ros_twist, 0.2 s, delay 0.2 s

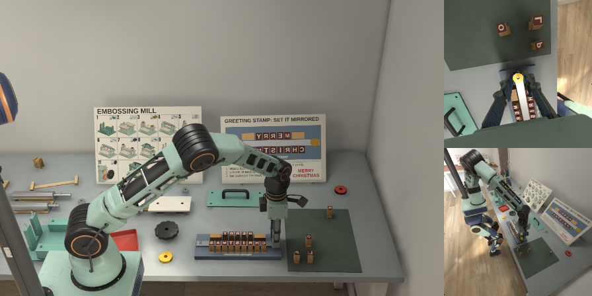R 287 -491 853, 0 0 -100, -100 -9 0, 29. Base. Camera -854 -426 2015, 81 7 -58, 5 -100 -4

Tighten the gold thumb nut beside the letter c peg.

twist: {linear: {x: 0.000, y: 0.000, z: 0.000}, angular: {x: 0.00, y: 0.00, z: 0.00}}
gripper: {position: 0.017}
cmd_vel: {linear: {x: 0.000, y: 0.000}, angular: {z: 0.00}}
